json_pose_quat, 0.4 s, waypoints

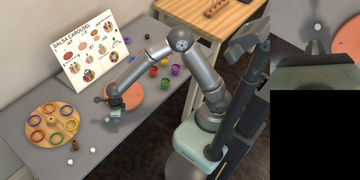R 390 316 41, 0 0 -100, 67 -74 0, 20. Base. Camera -180 816 1203, 42 -47 -78, -74 -67 0
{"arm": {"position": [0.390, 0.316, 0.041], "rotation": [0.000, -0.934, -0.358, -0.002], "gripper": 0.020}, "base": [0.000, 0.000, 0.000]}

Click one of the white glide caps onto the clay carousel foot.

{"arm": {"position": [0.412, 0.169, 0.072], "rotation": [-0.002, -0.979, -0.206, 0.001], "gripper": 0.000}}
